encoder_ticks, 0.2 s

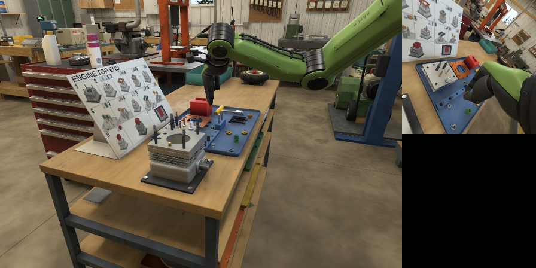R joints 16 41 97 -110 76, 453 -507 1000, -5 -6 -100, 4 -100 5, 0, tips 15 38 125, 16 56 126, 7 45 65, -10 42 58. Torso joints 801. Base. Camera 565 280 1240, -10 -90 -42, -99 11 -1
2233,2520,3148,799,2912,0,15,38,125,16,56,126,7,45,65,-10,42,58,801,0,0,2048

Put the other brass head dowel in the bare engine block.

2232,2520,3149,800,2913,0,16,46,122,17,48,124,7,45,65,-10,41,58,801,0,0,2104
